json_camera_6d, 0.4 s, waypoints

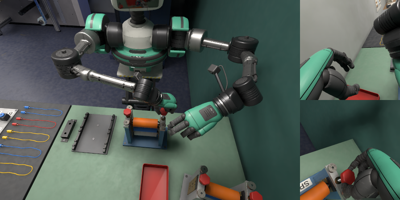R 63 47 692, -2 63 78, 91 -32 27, 18, tips 14 24 124, 15 68 125, 7 45 62, -10 43 56, -22 42 51. L 91 87 502, -41 51 76, 78 -23 58, 38, tips 15 -20 124, 24 -73 125, 6 -74 125, -10 -40 66, -22 -39 60. Base. Camera 849, 1 -62 -78
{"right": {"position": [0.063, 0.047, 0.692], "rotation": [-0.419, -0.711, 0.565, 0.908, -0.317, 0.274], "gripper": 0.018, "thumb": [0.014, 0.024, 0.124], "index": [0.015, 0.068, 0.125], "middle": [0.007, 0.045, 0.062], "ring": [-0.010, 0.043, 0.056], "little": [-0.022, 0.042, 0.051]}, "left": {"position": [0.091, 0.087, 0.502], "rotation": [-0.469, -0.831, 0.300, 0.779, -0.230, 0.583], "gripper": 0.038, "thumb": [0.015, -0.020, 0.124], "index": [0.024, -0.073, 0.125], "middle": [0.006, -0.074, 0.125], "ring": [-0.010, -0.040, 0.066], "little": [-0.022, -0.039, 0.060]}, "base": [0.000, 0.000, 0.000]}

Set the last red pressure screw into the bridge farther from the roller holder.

{"right": {"position": [0.062, 0.053, 0.699], "rotation": [-0.419, -0.710, 0.566, 0.908, -0.317, 0.274], "gripper": 0.003, "thumb": [0.016, 0.036, 0.121], "index": [0.016, 0.056, 0.122], "middle": [0.007, 0.045, 0.062], "ring": [-0.010, 0.043, 0.056], "little": [-0.021, 0.041, 0.051]}, "left": {"position": [0.090, 0.087, 0.502], "rotation": [-0.469, -0.831, 0.300, 0.780, -0.230, 0.583], "gripper": 0.038, "thumb": [0.016, -0.020, 0.124], "index": [0.024, -0.073, 0.125], "middle": [0.006, -0.073, 0.125], "ring": [-0.010, -0.040, 0.066], "little": [-0.021, -0.039, 0.060]}, "base": [0.000, 0.000, 0.000]}
